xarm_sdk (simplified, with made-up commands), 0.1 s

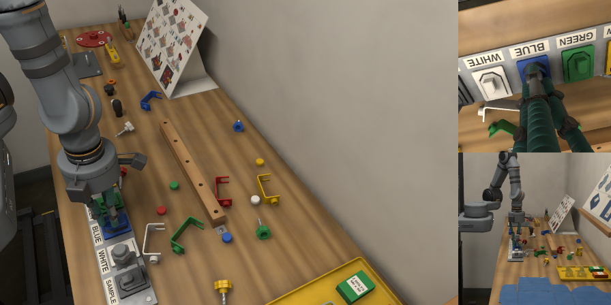R 307 -33 51, 0 0 -100, -50 87 0, 17. Base. Camera 318 -529 672, 36 63 -69, 89 -46 4
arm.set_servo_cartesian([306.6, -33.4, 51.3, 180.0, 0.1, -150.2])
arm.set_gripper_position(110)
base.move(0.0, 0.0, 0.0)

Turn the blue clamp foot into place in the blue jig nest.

arm.set_servo_cartesian([306.6, -33.4, 49.3, 179.9, 0.1, -150.2])
arm.set_gripper_position(0)
